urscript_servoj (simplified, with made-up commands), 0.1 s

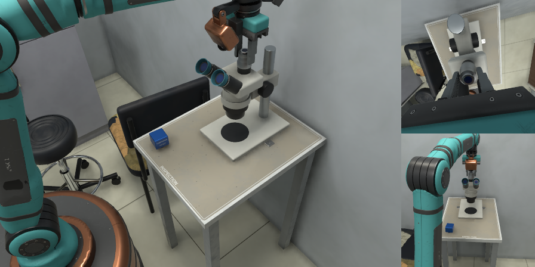R joints -15 9 85 0 86 167, 726 177 286, 0 0 -100, 47 -88 0, 39. Camera 516 -572 777, 7 70 -71, 99 -16 -5
servoj([-0.2605, 0.1523, 1.4778, 0.0012, 1.5090, 2.9124])
rq_move(165)

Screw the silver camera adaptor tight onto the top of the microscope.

servoj([-0.2608, 0.1529, 1.4793, 0.0007, 1.5081, 2.7209])
rq_move(151)
